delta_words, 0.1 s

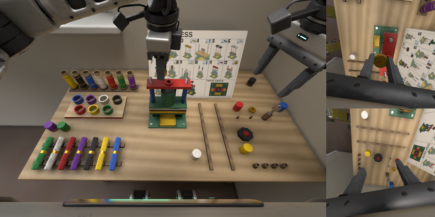R 261 222 238, 0 100 0, -34 0 94, 70. L -4 251 306, -1 100 -1, 14 1 99, 29. Base. Head 0 55. Camera 533, 0 82 57, 100 0 0

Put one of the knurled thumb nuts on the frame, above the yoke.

R right 0 L right 46 up 8 away 12 ccw 7 close 11
